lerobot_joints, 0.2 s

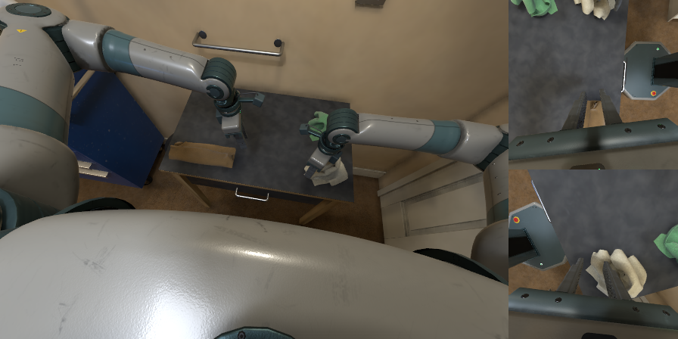R joints 65 41 -94 126 62 -85 26, 434 -161 832, 0 0 -100, 87 -48 0, 46. L joints 84 37 -104 126 74 -69 11, 469 101 912, 3 -17 -99, -99 -17 0, 30. Torso joints 769. Base. Camera 115 9 1471, 41 6 -91, 15 -99 0
{"right_j1.pos": 64.8, "right_j2.pos": 40.7, "right_j3.pos": -93.7, "right_j4.pos": 125.6, "right_j5.pos": 62.5, "right_j6.pos": -84.9, "right_j7.pos": 25.8, "right_grip.pos": 36, "left_j1.pos": 84.2, "left_j2.pos": 37.3, "left_j3.pos": -103.6, "left_j4.pos": 125.9, "left_j5.pos": 73.7, "left_j6.pos": -69.4, "left_j7.pos": 11.0, "left_grip.pos": 24, "t1.pos": 769.3, "forward.pos": 0.0, "left.pos": 0.0, "turn_left.pos": 0.0}

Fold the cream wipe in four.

{"right_j1.pos": 66.4, "right_j2.pos": 40.3, "right_j3.pos": -96.3, "right_j4.pos": 125.1, "right_j5.pos": 62.7, "right_j6.pos": -83.1, "right_j7.pos": 15.4, "right_grip.pos": 36, "left_j1.pos": 84.2, "left_j2.pos": 37.3, "left_j3.pos": -103.6, "left_j4.pos": 125.8, "left_j5.pos": 73.7, "left_j6.pos": -69.4, "left_j7.pos": 11.0, "left_grip.pos": 24, "t1.pos": 769.5, "forward.pos": -0.2, "left.pos": 0.0, "turn_left.pos": 0.0}
